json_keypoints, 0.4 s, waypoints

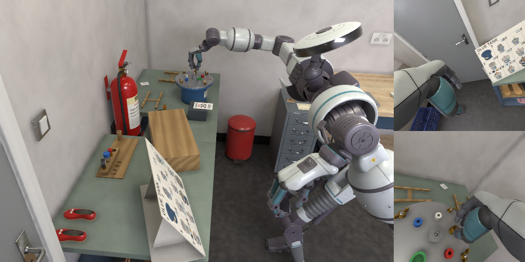R 565 -781 208, 0 0 -100, 65 -76 0, 16, tips 21 40 154, 34 76 155, 9 76 155. L 417 593 383, 0 0 -100, -97 -26 0, 40, tips 21 -27 153, 30 -88 155, 6 -88 154. Base. Camera 721 1152 1006, -8 -83 -56, -100 7 3
{"right": {"points": [564.9, -781.5, 328.4, 553.9, -767.7, 208.4, 577.0, -794.8, 208.5], "thumb": [21.1, 39.9, 153.6], "index": [33.8, 75.8, 154.9], "middle": [9.3, 76.0, 154.6]}, "left": {"points": [416.8, 592.7, 502.9, 387.8, 585.2, 382.8, 446.2, 600.6, 382.9], "thumb": [21.1, -27.5, 153.2], "index": [29.7, -88.3, 154.5], "middle": [6.0, -88.1, 154.3]}, "base": [0.0, 0.0, 0.000]}

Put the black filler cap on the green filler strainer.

{"right": {"points": [606.3, -735.5, 362.2, 584.1, -712.2, 242.1, 630.0, -758.3, 242.3], "thumb": [21.3, 23.3, 153.5], "index": [33.8, 92.3, 154.9], "middle": [9.1, 92.7, 154.5]}, "left": {"points": [417.0, 592.8, 502.9, 387.9, 585.2, 382.9, 446.5, 600.7, 383.0], "thumb": [21.0, -27.0, 153.2], "index": [29.7, -88.4, 154.6]}}
